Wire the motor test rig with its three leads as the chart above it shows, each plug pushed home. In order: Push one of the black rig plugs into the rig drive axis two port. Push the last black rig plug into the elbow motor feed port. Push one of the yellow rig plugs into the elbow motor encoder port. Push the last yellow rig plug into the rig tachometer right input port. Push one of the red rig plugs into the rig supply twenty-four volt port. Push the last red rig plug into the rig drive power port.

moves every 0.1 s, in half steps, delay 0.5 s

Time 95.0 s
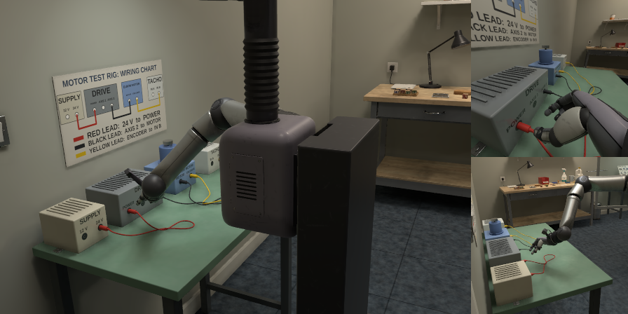C518 R421644589436567537549500587014t512521605i513558605m506537562r491534556e493567559

R544462438
R536468447
R527476463
hold
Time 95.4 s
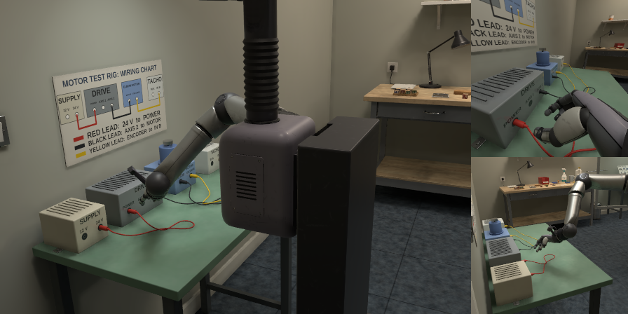C518 R427639581435567537549500587014t512521605i513558605m506537562r492534556e497563561

hold
hold
hold
hold
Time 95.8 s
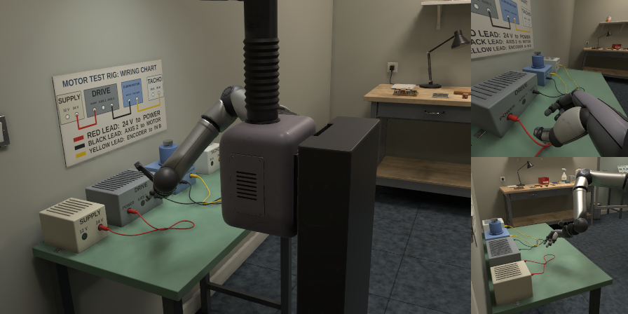C518 R433633572435567537549500587014t512521605i513558605m506537562r491534556e500559562

hold
hold
hold
hold
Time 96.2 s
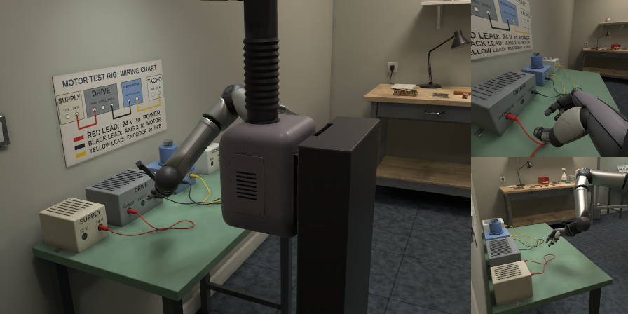C518 R434633572436567537549500587014t512521605i513558605m506537562r491534556e501558562

hold
hold
hold
hold
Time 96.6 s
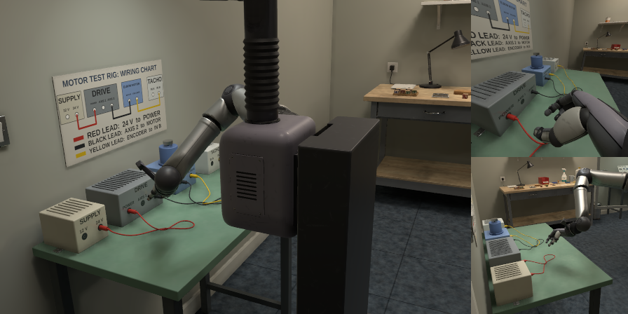C518 R434633572436567537549500587014t512521605i513558605m506537562r491534556e501558562

hold
hold
hold
hold
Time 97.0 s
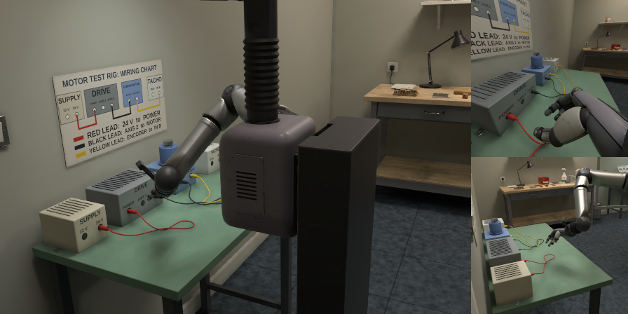C518 R434633572436567537549500587014t512521605i513558605m506537562r491534556e501558562

done
